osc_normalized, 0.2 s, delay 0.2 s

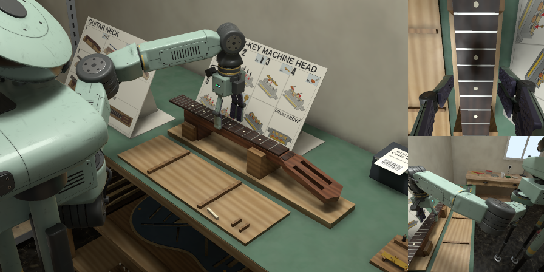R 776 99 984, 0 0 -100, 100 2 0, 66. Base. Camera -161 -802 1718, 58 62 -52, 73 -68 0

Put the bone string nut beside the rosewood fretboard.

[-0.024, -0.012, 0.060, 0.000, 0.000, 0.000, -0.10, 0.000, 0.000, 0.000]
